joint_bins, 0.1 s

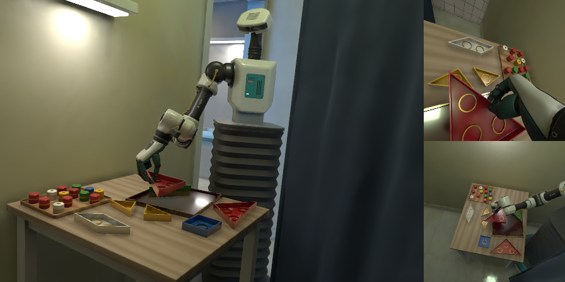R joints 7 23 101 -1 -100 69, 407 -416 898, -7 18 -98, 32 -93 -20, 0, tips 15 38 124, 24 52 125, 7 51 125, -10 43 56, -22 41 51. Torso joints 426. Base. Camera 1516 -314 1206, -99 9 -14, 8 99 9

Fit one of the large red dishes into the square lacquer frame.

128 129 129 132 133 116 0 128 128 128 128 128 128 128 128 128 128 128 128 128 128 128 128 128 128 128
